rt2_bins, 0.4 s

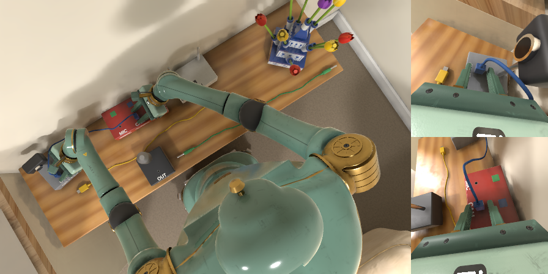R 486 126 67, 4 71 -71, 100 -6 -1, 36. L 462 469 66, -11 74 -66, 99 16 2, 36. Base. Camera 205 26 1227, 7 -5 -100, -54 -84 0

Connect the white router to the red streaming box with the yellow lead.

0 128 122 139 128 128 128 172 128 118 142 130 127 128 172 128 128 128
